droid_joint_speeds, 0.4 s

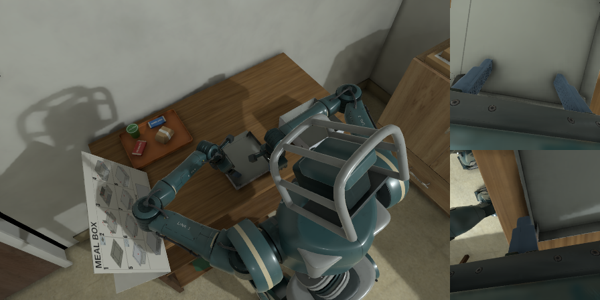R joints 88 30 -96 122 -95 85 0, 337 -69 28, 0 0 -100, 100 2 0, 0. L joints 88 38 -101 103 -83 56 -28, 448 55 15, 1 -42 -91, -100 -2 0, 100. Torso joints 300. Base. Camera -115 317 1075, 51 -22 -83, -50 -86 -8

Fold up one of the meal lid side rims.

[0.06, 0.01, 0.06, 0.18, 0.07, 0.06, 0.15, 1.00, 0.00, 0.00, 0.00, 0.00, 0.00, 0.00, 0.00, 0.09, 0.000, 0.000, 0.000, 0.000]
